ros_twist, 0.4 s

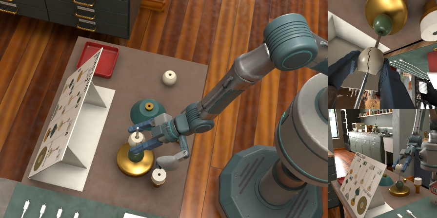R 501 504 930, 52 56 -65, -73 68 0, 53. Base. Camera 187 976 2241, 22 -43 -88, -81 -58 8

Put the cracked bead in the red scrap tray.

twist: {linear: {x: 0.000, y: 0.001, z: 0.180}, angular: {x: 0.00, y: 0.00, z: 0.00}}
gripper: {position: 0.046}
cmd_vel: {linear: {x: 0.000, y: 0.000}, angular: {z: 0.000}}
